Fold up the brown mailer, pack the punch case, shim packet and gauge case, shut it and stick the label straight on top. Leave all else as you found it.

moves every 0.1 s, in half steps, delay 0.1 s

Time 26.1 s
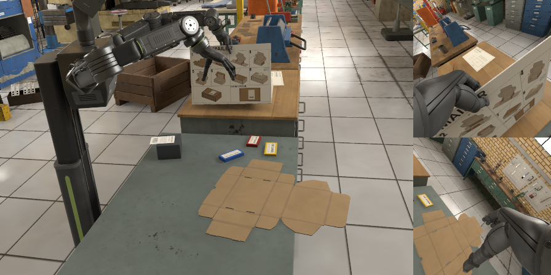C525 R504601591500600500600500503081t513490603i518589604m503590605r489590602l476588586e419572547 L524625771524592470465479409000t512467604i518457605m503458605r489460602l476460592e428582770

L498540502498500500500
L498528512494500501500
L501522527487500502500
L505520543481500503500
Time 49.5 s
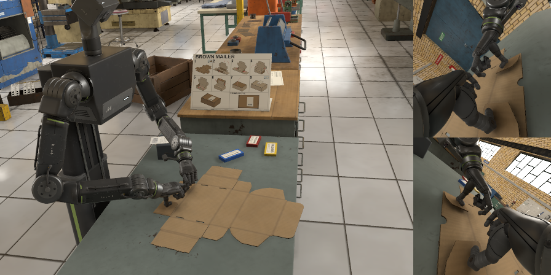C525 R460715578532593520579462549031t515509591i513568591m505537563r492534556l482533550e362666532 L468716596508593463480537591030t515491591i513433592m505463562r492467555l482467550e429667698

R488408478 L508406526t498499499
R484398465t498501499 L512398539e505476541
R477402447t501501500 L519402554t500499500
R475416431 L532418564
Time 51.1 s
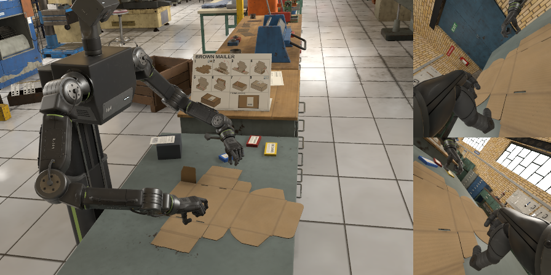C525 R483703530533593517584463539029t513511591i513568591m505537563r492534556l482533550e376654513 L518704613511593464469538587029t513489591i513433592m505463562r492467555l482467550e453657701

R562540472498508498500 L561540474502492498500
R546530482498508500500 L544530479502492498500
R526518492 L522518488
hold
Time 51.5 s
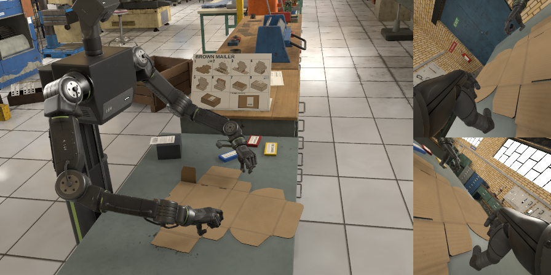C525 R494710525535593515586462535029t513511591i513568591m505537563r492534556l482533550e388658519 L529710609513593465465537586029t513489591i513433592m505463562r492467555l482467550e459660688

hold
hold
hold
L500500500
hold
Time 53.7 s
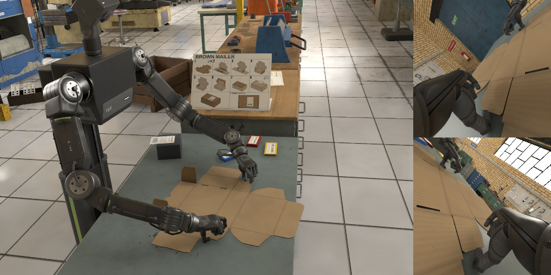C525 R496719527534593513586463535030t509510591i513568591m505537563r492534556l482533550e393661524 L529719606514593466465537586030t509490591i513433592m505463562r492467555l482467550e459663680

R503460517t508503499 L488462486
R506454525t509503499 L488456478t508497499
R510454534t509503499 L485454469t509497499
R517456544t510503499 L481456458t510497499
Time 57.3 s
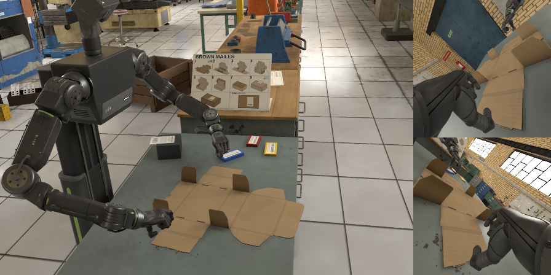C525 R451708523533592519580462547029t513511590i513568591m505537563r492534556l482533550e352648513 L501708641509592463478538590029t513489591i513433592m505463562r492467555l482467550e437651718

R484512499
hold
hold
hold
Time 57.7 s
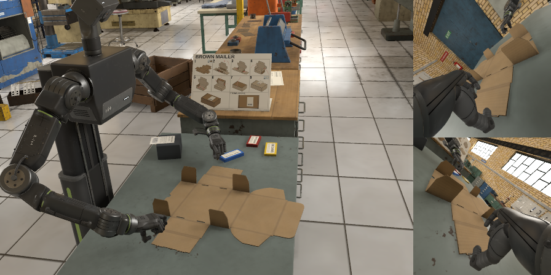C525 R447711523532593520579462548029t513511590i513568591m505537563r492534556l482533550e350649515 L499711644508593463480538591029t513489591i513433592m505463562r492467555l482467550e435651718

R500524502 L498524500
R502546502500498500500 L500546498
R503552505 L498552498
R503538505 L499538496
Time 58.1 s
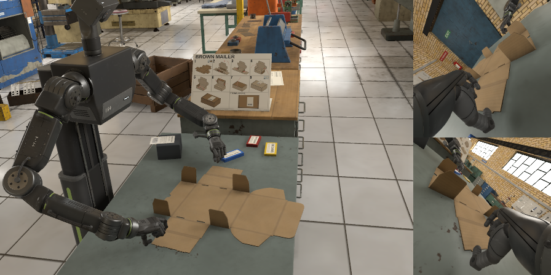C525 R447716523532592520579462549029t513511590i513568591m505537563r492534556l482533550e352652517 L499716644507593463480538591029t513489591i513433592m505463562r492467555l482467550e435654716

R503520509 L495520493
R502508513 L493506491
R504502515t501500500e503498496 L492502488
R504502513 L494502487
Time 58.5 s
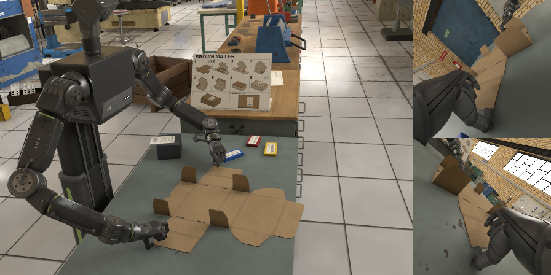C525 R448719524532593520578462549029t511511590i513568591m505537563r492534556l482533550e354655519 L498719643508593464480537591028t512489591i513433592m505463562r492467555l482467550e435656713

R504498511498500502500 L496498489502500498500t502500500
R504494511493502503500 L496494489505500497500
R505490509491502505500t504501500 L495490491509500495500t504498500
R504484511487500506500t505502500 L495484491513500494500t505497499
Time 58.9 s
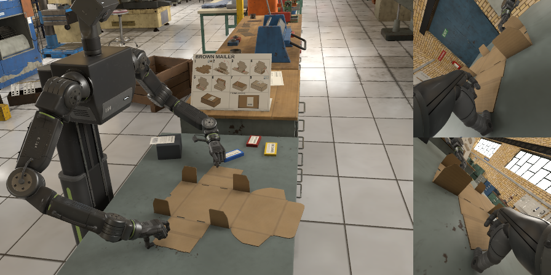C525 R448719525530594517579465550031t510509591i513568591m505537563r492534556l482533550e354653517 L498719642509594466481535592031t509491591i513433592m505463562r492467555l482467550e435656713

R504478513483500507500t506503499 L494478489520500491500
R503472517476500510500 L491472484524500490500t506496498
R504468521474500512500t507504498 L487470480526500488500t507496498
R507468528472500511500t507505498 L486470477526500488500t507495498
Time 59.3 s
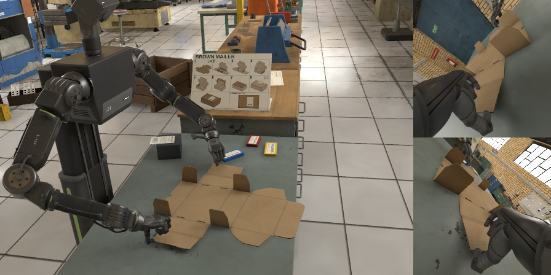C525 R449715526525597505581477554032t510508592i513568591m505537563r492534556l482533550e354647511 L498715641514597479483523596031t510491591i513433592m505463562r492467555l482467550e438651717

R509472530472500509500 L484472473526498488500
R510476534472502509500t508506497 L483474469526498488500t509494497
R512478537472502509500 L484478465527498486500
R512484535476504510500t509507497 L485486467524498488500
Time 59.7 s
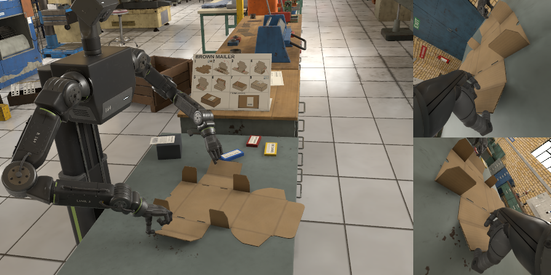C525 R450710529518597487581493558031t509509591i513568591m505537563r492534556l482533550e355644508 L496710638521598496485507599030t509491591i513433592m505463562r492467555l482467550e441648719

R507496515496504501500t510506497 L493498485505498497500t511494497
R499508494517502493500t511505497 L503508505485498507500
R490522478533500487500 L510522522469498515500t511496497
R487530471537502484500t510503498 L513530531463498516500t511498498
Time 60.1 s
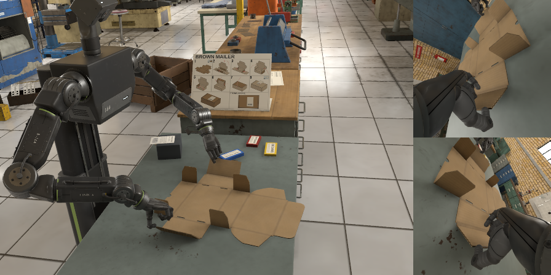C525 R450708530517597485581495558026t511514590i513568591m505537563r492534556l482533550e356645509 L496708638523597498485505599025t512486590i513433592m505463562r492467555l482467550e441649718

R485536467539504484500t510501498 L513536533461496516500t510500498
R487542469537504484500t509500499 L513542531463496516500t509501499
R492542478537504484500t508498499 L508544522463496516500t508502499
R494540489535504484500 L502540513463496514500t506503499
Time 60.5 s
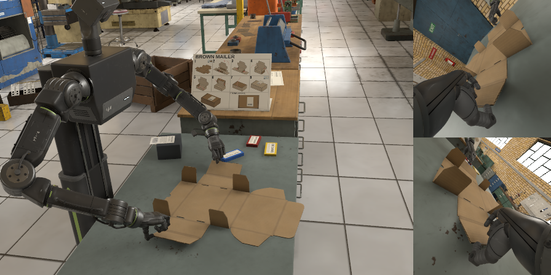C525 R448715524526596510580473554025t517515589i513568591m505537563r492534556l482533550e355644508 L499715643511596475483527595025t518485589i513433592m505463562r492467555l482467550e441647719

R494528497525504486500t505497499 L497526506472498507500t505503499
Rt504497499 L496514499485498504500t504503499
R499506506505502497500t503497499 Lt503503499
Rt500498499 Lt501502499
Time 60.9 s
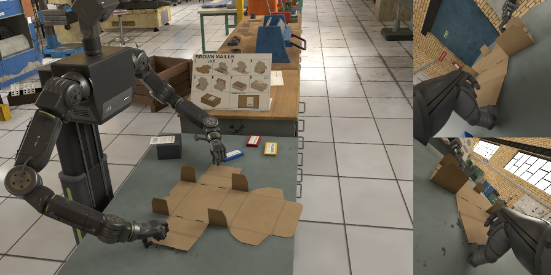C525 R447718523532593519579463550028t519512590i513568591m505537563r492534556l482533550e354650514 L499718644508593464481537591028t520488590i513433592m505463562r492467555l482467550e438653716

Rt499498499 Lt500502499
Rt498499499 Lt499501499
R499496504t499499499 L496498497t498501499
R508486503t498499499 L501486494t498500499
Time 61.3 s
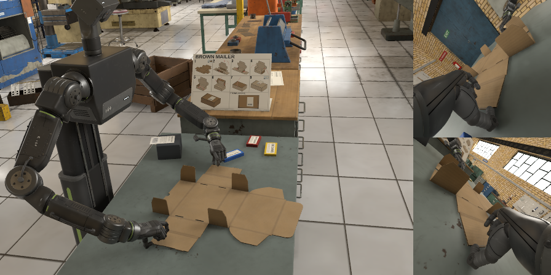C525 R448719524532593520579463549029t517511590i513568591m505537563r492534556l482533550e354650514 L499718644508593464481537591029t519490591i513433592m505463562r492467555l482467550e437653715

R520474501502500498500t498499499 L510474488t497500499e515488507
R550474490t498500499 L543476475t496500499e537498488
R575484476t498500499 L571486466498498500500t496500499e555512463
R576502471 L575504468
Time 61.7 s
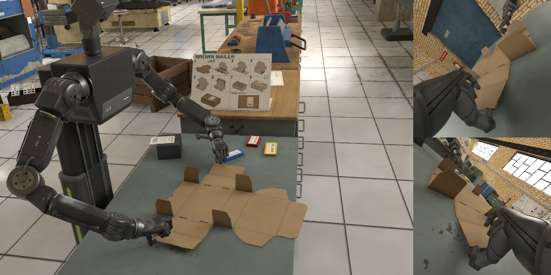C525 R453715523532592521578462549030t514510591i513568591m505537563r492534556l482533550e356650513 L503715641508593464481537591029t514490591i513433592m505463562r492467555l482467550e440652715

R557518473500502500500t499500499 L559516478
R529526485 L530524489
R507526495 L509524497500500498500t500500499
R499516504 L496518497
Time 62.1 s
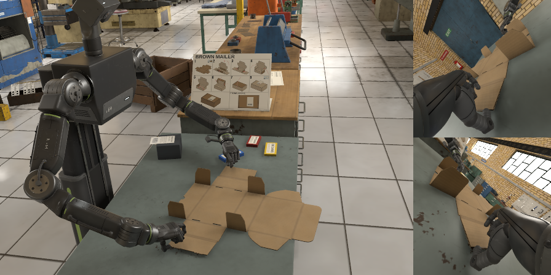C525 R463719518532592521579462549029t512511590i513568591m505537563r492534556l482533550e368655514 L513719637508593463480538590029t512489590i513433592m505463562r492467555l482467550e448656706

R501508508 L495510493
R504502511 L496502489t502500499
R506502513t502500499 L494502487
R506498513498500502500e501492492 L494498487502500498500
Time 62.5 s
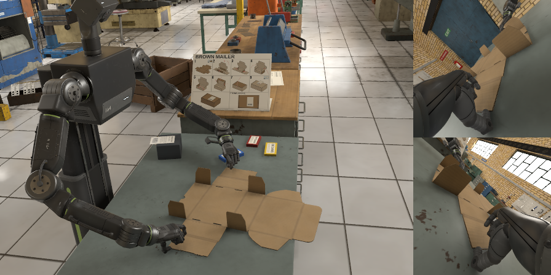C525 R463719519532593520579462549030t510510591i513568591m505537563r492534556l482533550e368655515 L512719637508593464480537591030t510490590i513433592m505463562r492467555l482467550e448657706

R504494513493500503500t505501499 L494494489505500497500t505498499
R502490511491500505500t506502499 L493490491509500495500
R500484510487500506500t506502499 L491484492513500494500t507498499
R500476514481500507500t506503499 L490478490519500493500
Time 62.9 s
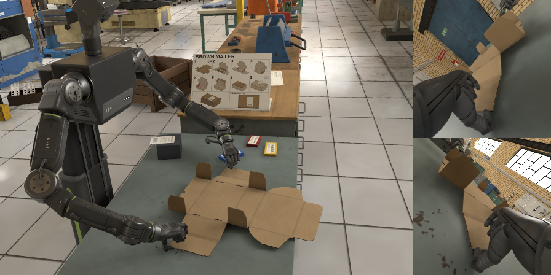C525 R463718520530594516579467551031t511509591i513568591m505537563r492534556l482533550e368653512 L512718635510594468482534592029t510490591i513433592m505463562r492467555l482467550e448656707

R503472517476500510500 L490472486524498490500t506498499
R505470517472502511500 L491470484526498488500
R506470521472502511500 L489470482529500487500t502498498
R506470525472500511500 L488472478529500487500
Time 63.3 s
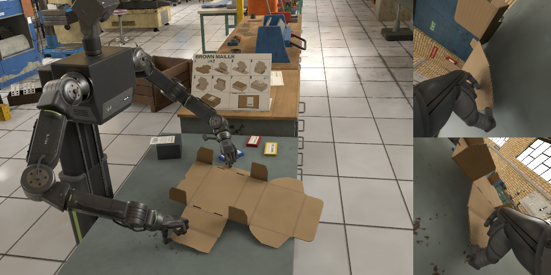C525 R464714521523597501581480555029t515511590i513568591m505537563r492534556l482533550e369646506 L511714634516597482483521596029t515489591i513432591m505463562r492467555l482467550e452650711

R507472528472500511500t501501499 L486474475531500487500t500499498
R509474528470500511500 L486476473531500487500
R510478526472502511500t499499500 L488478476528498489500t498502501
R507484517479502506500t498498500 L493484483520498491500t497502501
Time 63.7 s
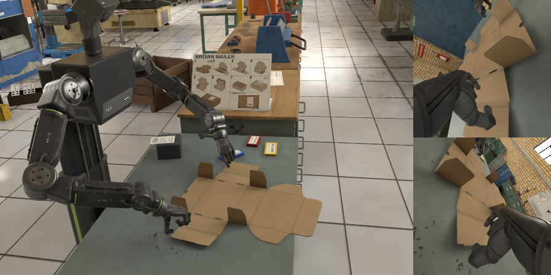C525 R465710526516597484582496557027t516513590i513568591m505537563r492534556l482533550e371644504 L509710630524597500484504599026t516487590i513432592m505463562r492467555l482467550e454648711

Rt497498500
Rt498499500
hold
hold
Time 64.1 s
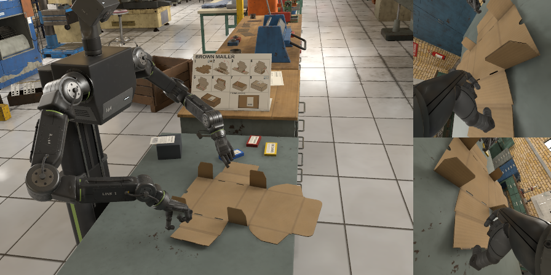C525 R466708527514596477582502557029t513511590i513568591m505537563r492534556l482533550e372646506 L509709628526596506483498599028t513488591i513432592m505463562r492467555l482467550e455650709

R506500491513498496500 L513500517487502506500
R516502478526498490500 L531502532476502512500
R526510468535500488500 L556504550467502515500
R533518463535502486500 L575508560465500514500
